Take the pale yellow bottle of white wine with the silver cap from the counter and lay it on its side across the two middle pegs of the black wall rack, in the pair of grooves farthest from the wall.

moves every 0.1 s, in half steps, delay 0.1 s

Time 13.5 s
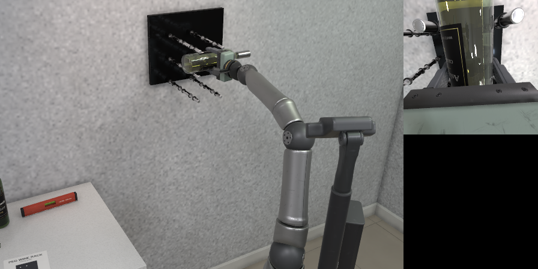C527 R505647709437500578500400500074e578670583

R491500511
R495504507
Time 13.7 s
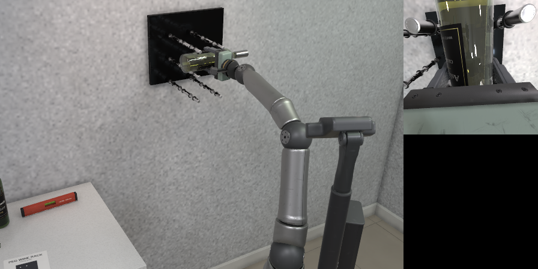C527 R504648710437500578500400500074e578671585

R497504503
R498504499
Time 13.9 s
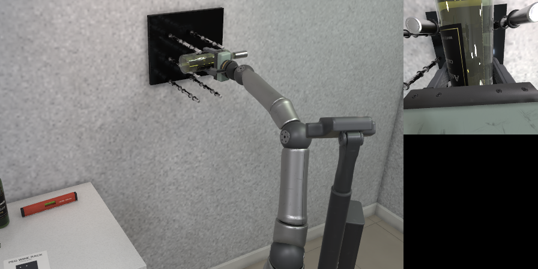C527 R504649711437500578500400500074e578671586

hold
hold
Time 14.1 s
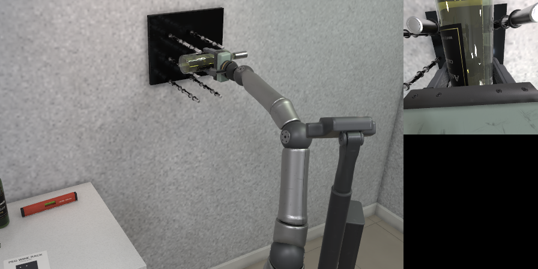C527 R504649711437500578500400500074e578671585

R500496500500500500500
hold
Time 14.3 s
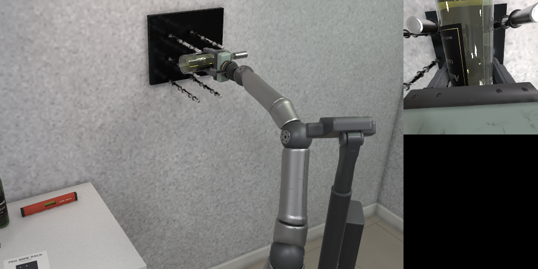C527 R504649711437500578500400500074e578671585

hold
hold
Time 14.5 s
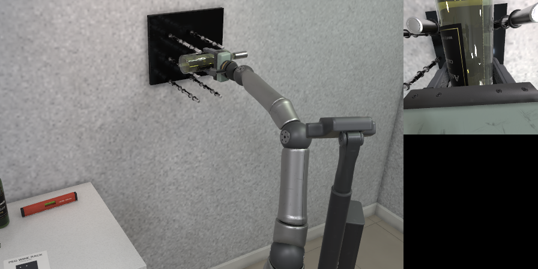C527 R504649711437500578500400500074e578671585

hold
hold
